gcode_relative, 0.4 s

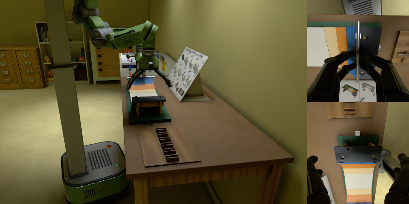R 240 -500 940, 0 -2 -100, -97 25 0, 126, tips 19 -96 131, 18 96 132, -18 96 133, -18 -96 132. L 335 -139 902, 0 0 -100, 27 96 0, 10, tips 19 14 146, 18 -12 146, -18 -12 146, -18 14 146. Base. Camera -133 -1400 1259, 37 85 -37, 92 -40 0

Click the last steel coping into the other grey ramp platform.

T2 G91 G1 X17.0 Y43.8 Z41.0 A1.9 B0.1 C17.7 S13.7
T2 M100 (thumb) 0.0 -0.3 1.0
T2 M100 (middle) 0.0 -0.6 0.9
T2 M100 (ring) 0.0 -0.7 1.0
